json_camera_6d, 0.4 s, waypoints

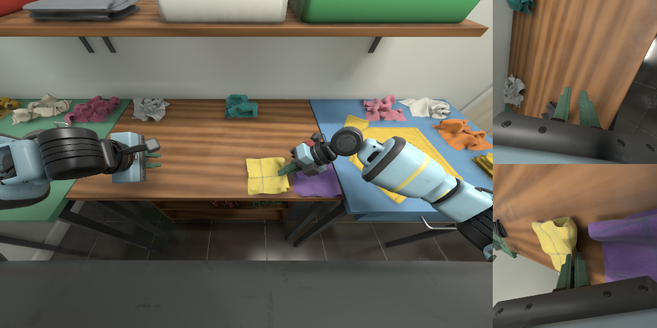R 123 31 552, -66 43 62, 76 39 53, 3. L -262 -11 475, 8 3 100, 6 100 -3, 16. Base. Head 0 54. Camera 1271, 0 -58 -81
{"right": {"position": [0.123, 0.031, 0.552], "rotation": [0.007, -0.814, 0.581, 0.755, 0.385, 0.530], "gripper": 0.003}, "left": {"position": [-0.262, -0.011, 0.475], "rotation": [0.995, -0.065, -0.081, 0.062, 0.998, -0.031], "gripper": 0.016}, "base": [0.000, 0.000, 0.000], "head": [0.002, 0.949]}

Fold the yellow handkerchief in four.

{"right": {"position": [0.123, 0.032, 0.553], "rotation": [0.008, -0.814, 0.581, 0.754, 0.387, 0.531], "gripper": 0.000}, "left": {"position": [-0.261, -0.011, 0.476], "rotation": [0.995, -0.060, -0.074, 0.058, 0.998, -0.029], "gripper": 0.016}, "base": [0.001, 0.000, 0.001], "head": [0.001, 0.948]}
